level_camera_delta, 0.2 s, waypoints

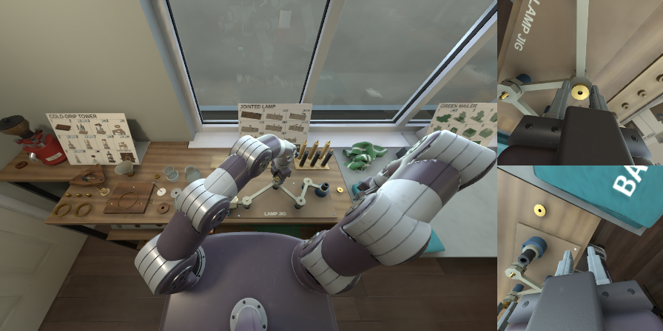R 480 670 291, 0 100 -1, 57 -1 -82, 28. L 147 723 433, -1 100 0, -43 0 90, 38. Base. Head 0 54. Camera 821, 0 81 58, 100 0 0

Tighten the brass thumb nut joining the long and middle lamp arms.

R500500500 L500500500500500500462
